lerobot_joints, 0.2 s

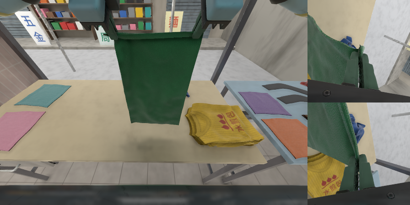R joints 130 29 -68 103 78 -107 -20, 493 -122 1332, 64 0 -77, 77 0 64, 4. L joints 131 28 -69 103 80 -106 -19, 491 113 1330, 64 -1 -77, 77 -1 64, 4. Torso joints 475. Base. Head 0 45. Camera 148 -1 1398, 71 0 -71, 0 -100 0
{"right_j1.pos": 130.4, "right_j2.pos": 29.0, "right_j3.pos": -67.7, "right_j4.pos": 103.4, "right_j5.pos": 78.4, "right_j6.pos": -106.6, "right_j7.pos": -20.0, "right_grip.pos": 4, "left_j1.pos": 131.3, "left_j2.pos": 28.4, "left_j3.pos": -69.0, "left_j4.pos": 103.3, "left_j5.pos": 79.6, "left_j6.pos": -105.6, "left_j7.pos": -19.4, "left_grip.pos": 4, "t1.pos": 474.9, "forward.pos": 0.0, "left.pos": 0.0, "turn_left.pos": 0.0, "pan.pos": 0.0, "tilt.pos": 45.0}

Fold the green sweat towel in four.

{"right_j1.pos": 130.4, "right_j2.pos": 28.9, "right_j3.pos": -67.8, "right_j4.pos": 103.1, "right_j5.pos": 78.2, "right_j6.pos": -106.6, "right_j7.pos": -20.4, "right_grip.pos": 0, "left_j1.pos": 131.3, "left_j2.pos": 28.5, "left_j3.pos": -69.0, "left_j4.pos": 103.3, "left_j5.pos": 79.4, "left_j6.pos": -105.7, "left_j7.pos": -19.3, "left_grip.pos": 1, "t1.pos": 474.9, "forward.pos": -1.9, "left.pos": 22.4, "turn_left.pos": 0.0, "pan.pos": 0.0, "tilt.pos": 45.1}
